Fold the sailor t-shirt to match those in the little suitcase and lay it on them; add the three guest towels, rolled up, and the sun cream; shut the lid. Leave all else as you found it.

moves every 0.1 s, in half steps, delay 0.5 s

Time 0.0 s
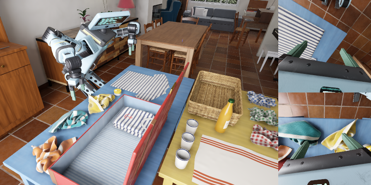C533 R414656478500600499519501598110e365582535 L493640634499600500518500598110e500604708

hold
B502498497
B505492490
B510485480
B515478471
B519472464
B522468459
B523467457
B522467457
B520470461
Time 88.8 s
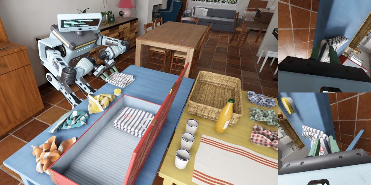C533 R446683576571567476441574533031e388643516 L461684608563566459562426475028e475642690

L500500500500500500494
R500500500500500500495 L500500500500500500496
L500500500500500500496
R500500500500500500497
hold
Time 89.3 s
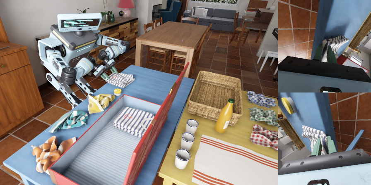C533 R446683576571567476441574533014e388643516 L461684608563566459562426475013e475642690

R500502500
L500502500500500500497
R500502500500500500497 L500502500500500500504
R500502500500500500504
hold
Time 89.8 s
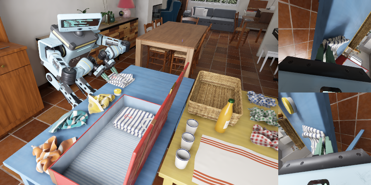C533 R446683576571566476441574533008e388643516 L461683608563566459562425475008e475642690

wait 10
R502494499 L502494499501502502500
R502486499503502500500 L502486499502502503500
R506476498502502503500 L506476498502500506500
R512468493503500508500 L511468495503500508500
R520460490505500511500 L520460490506500508500
R527452486505500511500 L528452487505500511500
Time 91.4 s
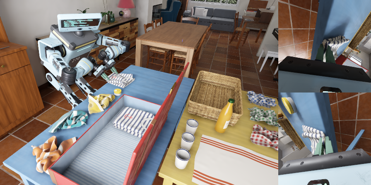C533 R446683577571566476442574533008e388643516 L461684608563566459562425475008e475642690

R534446482507498512500 L535446484508502514500
R540440481506498515500 L540442481509502516500e504450505
R543438478507500517500 L545438477509500516500
R548436477509500516500 L547436476509500516500
R551436475509498516500 L550436473507502517500
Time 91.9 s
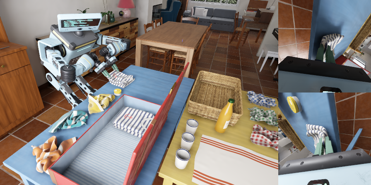C533 R449674575566571478437569536007e388638515 L464675606558571461566431472008e476637691

R553438474507498517500e514454512 L553436474506502515500
R554436473506500515500e517454517 L553436474508500514500
R551438475507500512500e521464522 L550438473507500512500
R547440476505500511500 L547440476505500511500
R545440477505500511500 L546440479505500511500
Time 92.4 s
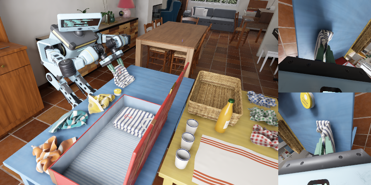C533 R461658569555582484428557540007e389627514 L476659600546582467576444466008e476625690

R540438481504500509500 L539440482507502510500
R533436484503500508500 L533436484505502506500
R525434487502500506500 L525434487504500505500
R520432490501500504500 L520434490502498503500
R516432491501500504500 L515432494502500503500
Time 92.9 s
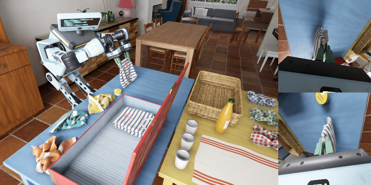C533 R475640562544589490421544542007e394617520 L490641593534589472582457463008e475615683

R512432493502500503500 L512432496502500503500
R509434496502500503500 L509434496501500504500
R505438496501500504500 L506440495501500504500
R503448498 L503448498
R503458498 L502458499
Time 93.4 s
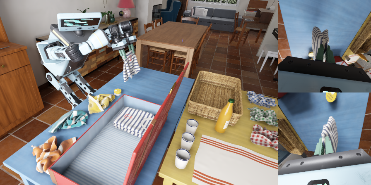C533 R483621558537593493417537543007e401604531 L498622590528593475584464461008e470604672

R502470499 L502470499502500499500
R500480500 L502482499
L500492500
hold
R500500500 L501498502
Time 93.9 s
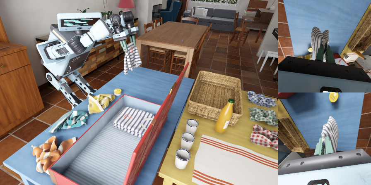C533 R484606557535594494416534543007e403596538 L499607589525594475585466460008e466596666

hold
hold
hold
hold
hold
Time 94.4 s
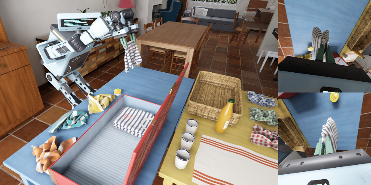C533 R484603557535593494416534543007e403593541 L500604589526594476585466460008e464593664

R499500498
hold
hold
hold
hold
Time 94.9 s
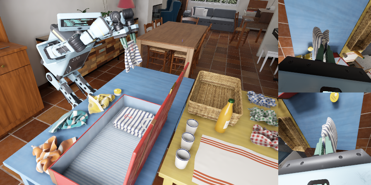C533 R484603557535593494416534543007e403593541 L500604589526594476585466460008e464592664

hold
hold
hold
hold
hold
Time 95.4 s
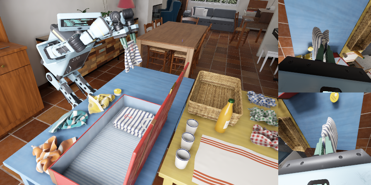C533 R484603557535593494416534543007e403593541 L500604589526594476585466460008e464592664

B501499500
B502497500
B504494500
B507490500
B509487500
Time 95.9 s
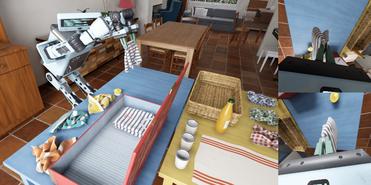C533 R484603557535593494416534543007e403593541 L500604589526594476585466460008e464592664

L500502497 B511485500
B513482500
B515479501
B517477501
B519475500
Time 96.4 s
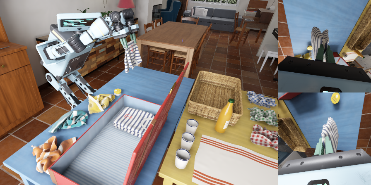C533 R484603554535593494416534543007e404593538 L500604585526593476585466460008e464592661

B520473500
B522470500
B523468501
B524466501
B525465501
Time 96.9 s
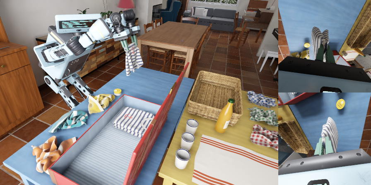C533 R487603538535593494416534543007e407593522 L503604570526594476585466460008e467593645

B527464500
B528462500
B528461500
B528461501
B528461501
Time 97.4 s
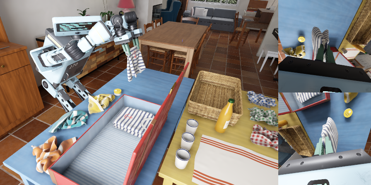C533 R491603520535593494416534543007e410593505 L506604551526594476585466460008e470593628

B528461501
B528462500
B528461500
B528462500
B527463501
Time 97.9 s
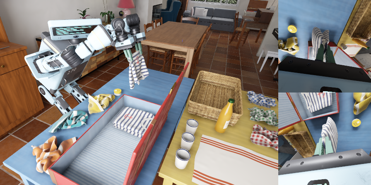C533 R495603494535593494416534543007e414593480 L511604526526594476585466460008e474593603

B526464501
B525465501
B525466500
B524468500
B522471500
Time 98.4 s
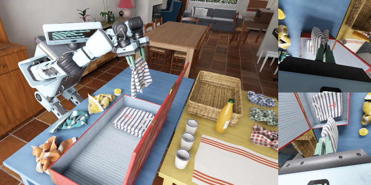C533 R500603468535593494416534543007e419593454 L516604500526594476585466461008e479593577

B520473500
R500498503 B518475501
B516477501
B515479500
B513482500
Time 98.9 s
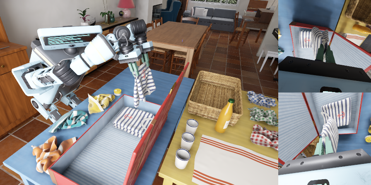C533 R505603446535593495416534542007e423593431 L520604477526594476586466461008e483593554

B511485500
B508488500
B506491500
B505494500
B503497500
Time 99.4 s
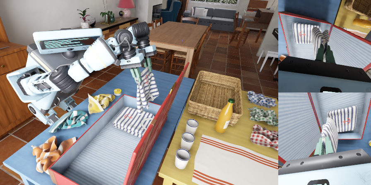C533 R507603431535593495416534542007e426593415 L523604462526594476586466461008e486593538

hold
hold
hold
hold
hold
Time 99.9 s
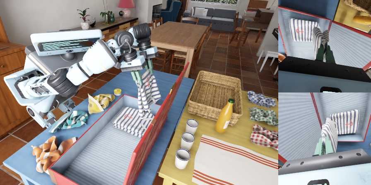C533 R509603424535593495416534542007e428593407 L524604456526594476586466461008e487593531

hold
hold
hold
hold
hold
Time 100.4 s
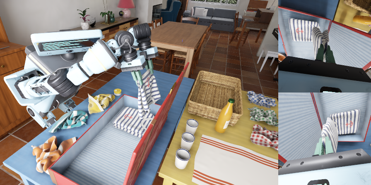C533 R509603425535593494416534542007e428593407 L524604456526594476586466461008e487593531

hold
hold
hold
hold
hold
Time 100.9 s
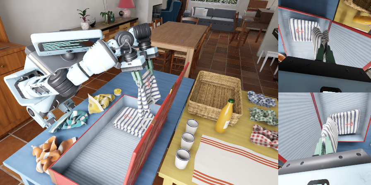C533 R509603424535593494416534542007e428593407 L524604456526594476586466461008e487593531

hold
hold
hold
hold
hold
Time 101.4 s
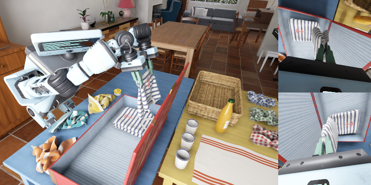C533 R509603425535593494416534542007e428593407 L524604456526594476586466461008e487593531

hold
hold
hold
hold
R524524495498500497500 L522522493498500497500
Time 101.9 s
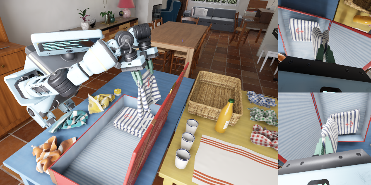C533 R509603425535593494416534542007e428593407 L524604456526594476586466461008e487593531

R546548489497502492500 L546546489495502494500
R553560484497502492500 L554560483497500492500
R547558480497500492500 L547556480496500491500
R539550482497500492500 L537550480
R529544486 L529544486496500495500
R517536493499500498500 L519536491
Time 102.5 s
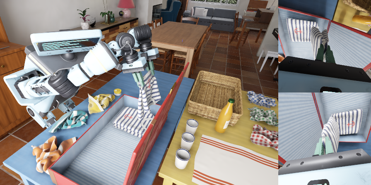C533 R512606424537593493417536542007e429594407 L527607455528593475585464461008e488594531

R504528499 L504528499
R485522506 L485522506
R468526514 L469524515
R457534519e476524453 L458532521e519522546
R449540522e472526451 L450540524e518520549
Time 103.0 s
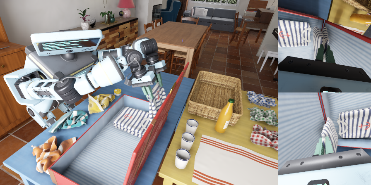C533 R523621419542590491419542542007e432604407 L539622451533590472583458462008e491604530

R448544523e474526454 L449544525
R448550523 L449550525
R448554523 L448554523
R448556523 L448556523
R448564523 L449564525
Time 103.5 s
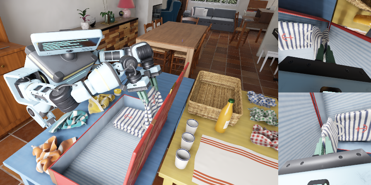C533 R515629423543590490420543542007e428610397 L530630455534590472582457462008e495609540

R448566523 L449568525
R449568522 L450568524e504532529
R451566521 L452564523e503528528
R454562521501500502500 L455560520501500502500
R457558519502500503500 L458560521502500503500
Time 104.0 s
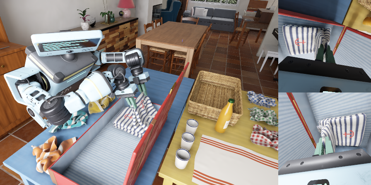C533 R502643429543590490420542542007e422617389 L517644460534590472582458462008e498617548

R460550517502500506500 L461550518502500506500
R465542516502500506500 L466542515502500506500
R471532514504500505500 L471534514504500505500
R474528512504498505500 L475528513
R479520508 L480520510502502503500
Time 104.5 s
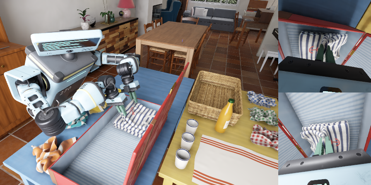C533 R488661435542590491419542542007e417627383 L504661466533590473583458462008e499626555

R485514506 L486514508
R491510504
L497510502
hold
hold
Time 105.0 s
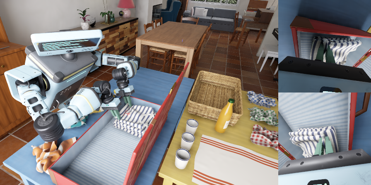C533 R480670439539592493418538542008e415633382 L495671470530592474584461462009e499632557

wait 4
R498504501501500504516 L497504502504500505515
R498502501 L495502504
R500498500501502504500 L494502502
R500494500 L494500502
R497490502 L495496504
R495486504 L495486504
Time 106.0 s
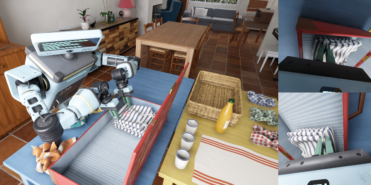C533 R479671439539592493418538542008e414634381 L494672471530592474584461461009e499633558

R492480503 L492478503
R491474504 L492474503
R489468505e503476500 L491468504501498502500
R489462505501500504500 L489462505504498505500e501474494
R489456505503500508500 L488456507503500508500e500468497
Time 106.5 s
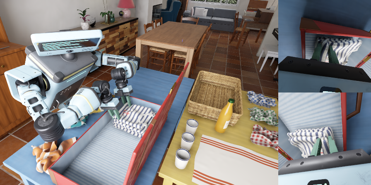C533 R478670440537593493417536543024e415633382 L493671472528593475584464461024e499632558

R489448505504498509500 L488450507503502508500
R488442507505498511500 L488442507505502511500
R488434507506500515500e508454507 L486434505509500516500
R486432508509500519500e503438508 L483434507510500517500e497456485
R483436507509500519500e500438510 L483438510510502517500e495442496
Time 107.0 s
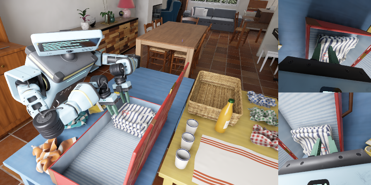C533 R475661441535593493417534543024e416627382 L490662473526594476586466461024e499626557

R488460507505498511500e499460506 L489458505505502511500e494456499
Re498488501 Le498486501
R502502499501500502500
hold
hold
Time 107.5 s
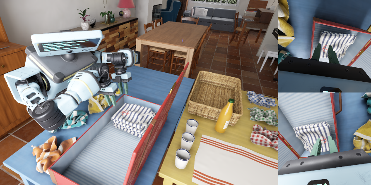C533 R472646443524597499413522544024e417617384 L487647474515597482588478459024e499618554

hold
hold
R501500502
hold
hold
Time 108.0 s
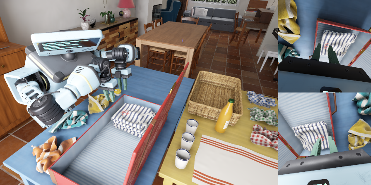C533 R470641443518598502412516544024e417612384 L485642475510598484589484457024e498612554

hold
R500502500 B497501500
B487505500
B473509500
B460514499
B451517499
B446519499
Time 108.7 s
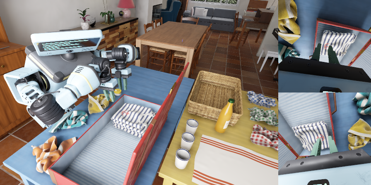C533 R471641444519598502412516544024e417612385 L486642475510598484589484457024e498613554

B445519499
B448518499
B455515499
B465512499
B479507500
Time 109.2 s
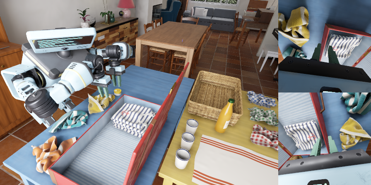C533 R458641456519598502412516544024e405612397 L473642487510598484589484457024e486613566

hold
hold
hold
hold
hold
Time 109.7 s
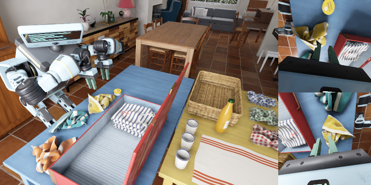C533 R437641476519598502412516545024e383612417 L452641507510598483589483457024e465613586

R498498501
hold
hold
hold
R504510499500498503525 L486508505501486502537
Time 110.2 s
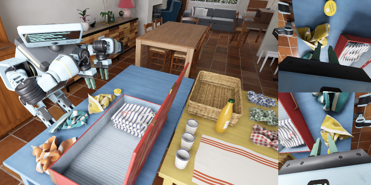C533 R437641476519598502412516545024e383612417 L453642507510598484589484457024e466613586

R509520496501494504500 L473516507504470505500
R511524495501494504500 L467520509503466508500e499490496
R511522495501494504500 L467520509502466506500e496476501
R509522496499494506500 L465518510502466506500e495478496
R509524496499494506500 L467520509502466506500
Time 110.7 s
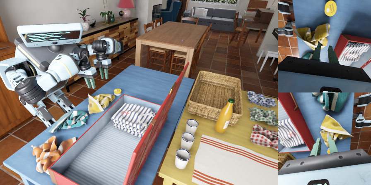C533 R437642476518598502411515544032e384612417 L451642508510598484591484461025e465613586

R511524495501494504500 L467520509505466506500
R511522495501494504500 L467518509505466506500
R511524495501494504500 L464518509502466506500
R510522497501494504500 L466518508502466506500
R509522496499494506500 L467520509503466508500
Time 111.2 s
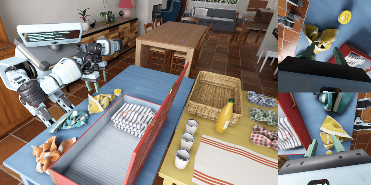C533 R440648475513599503408510539049e385616418 L442648510509599490599490492061e465609585

R511522495499494506500 L467520509503466508500
R511524495501494504500 L464520509502464506500
R511522495501494504500 L464518509504464505500e499494491
R509522496501494504500 L466518508505466506500
R509520496501496504500 L470516507502468506500
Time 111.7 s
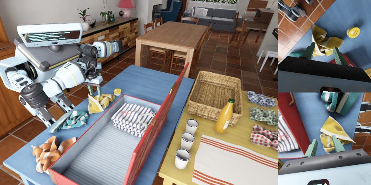C533 R443654474509600504406507534049e386619419 L434652512506600495598495521061e465610582

R506514498500498503500 L481512504501480504500
L492504503
R500500500
hold
hold
